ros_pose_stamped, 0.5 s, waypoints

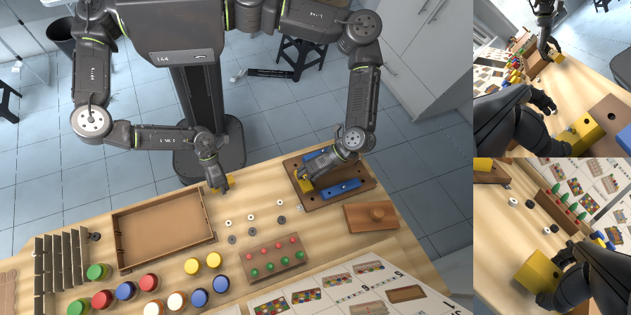R 449 85 9, 0 0 -100, 94 33 0, 32, tips 13 17 105, 20 61 106, 6 61 105, -8 33 50, -18 33 45. L 459 381 75, 0 1 -100, -25 97 1, 50, tips 13 -8 105, 20 -71 105, 5 -70 106, -8 -34 55, -18 -33 50. Base. Camera 759 122 845, -44 3 -90, 8 100 -1
right_pose: {position: {x: 0.4488, y: 0.0852, z: 0.0085}, orientation: {x: -0.580, y: -0.815, z: -0.001, w: 0.001}}
right_gripper: {position: 0.0321}
right_thumb: {thumb_x: 0.0131, thumb_y: 0.0166, thumb_z: 0.1045}
right_index: {index_x: 0.0198, index_y: 0.0614, index_z: 0.1057}
right_middle: {middle_x: 0.0058, middle_y: 0.0613, middle_z: 0.1055}
right_ring: {ring_x: -0.0080, ring_y: 0.0333, ring_z: 0.0500}
right_little: {little_x: -0.0176, little_y: 0.0327, little_z: 0.0449}
left_pose: {position: {x: 0.4588, y: 0.3814, z: 0.0747}, orientation: {x: -0.128, y: 0.992, z: 0.003, w: 0.002}}
left_gripper: {position: 0.0502}
left_thumb: {thumb_x: 0.0125, thumb_y: -0.0076, thumb_z: 0.1049}
left_index: {index_x: 0.0195, index_y: -0.0705, index_z: 0.1054}
left_middle: {middle_x: 0.0052, middle_y: -0.0702, middle_z: 0.1058}
left_ring: {ring_x: -0.0082, ring_y: -0.0340, ring_z: 0.0552}
left_little: {little_x: -0.0175, little_y: -0.0331, little_z: 0.0501}
base: {forward: 0.0000, left: 0.0000, turn_left: 0.000}

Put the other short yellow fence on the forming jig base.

right_pose: {position: {x: 0.4487, y: 0.0854, z: 0.0799}, orientation: {x: -0.580, y: -0.815, z: 0.000, w: 0.002}}
right_gripper: {position: 0.0174}
right_thumb: {thumb_x: 0.0148, thumb_y: 0.0366, thumb_z: 0.0995}
right_index: {index_x: 0.0187, index_y: 0.0509, index_z: 0.1036}
right_middle: {middle_x: 0.0054, middle_y: 0.0508, middle_z: 0.1024}
right_ring: {ring_x: -0.0080, ring_y: 0.0338, ring_z: 0.0485}
right_little: {little_x: -0.0176, little_y: 0.0337, little_z: 0.0437}
left_pose: {position: {x: 0.4586, y: 0.3815, z: 0.0748}, orientation: {x: -0.128, y: 0.992, z: 0.003, w: 0.002}}
left_gripper: {position: 0.0506}
left_thumb: {thumb_x: 0.0126, thumb_y: -0.0077, thumb_z: 0.1050}
left_index: {index_x: 0.0195, index_y: -0.0702, index_z: 0.1054}
left_middle: {middle_x: 0.0051, middle_y: -0.0700, middle_z: 0.1058}
left_ring: {ring_x: -0.0082, ring_y: -0.0340, ring_z: 0.0549}
left_little: {little_x: -0.0173, little_y: -0.0331, little_z: 0.0503}
base: {forward: 0.0001, left: 0.0000, turn_left: 0.000}
